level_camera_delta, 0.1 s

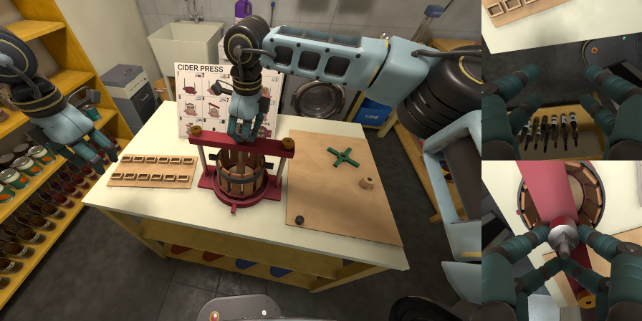R 15 336 370, 1 100 2, 49 -2 87, 23, tips 18 -18 130, 19 21 131, -19 5 126, -19 -5 126. L -324 317 268, 0 100 0, 94 0 -34, 43, tips 19 30 131, 19 -30 131, -19 -29 131, -19 29 131. Base. Head -4 50. Camera 1422, 0 77 64, 100 0 0

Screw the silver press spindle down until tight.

R491499493500577500485t500530484i500456472m500477483r500525483 L500500500500500500499t500500500i500500500m500500500r500500500 B500500500
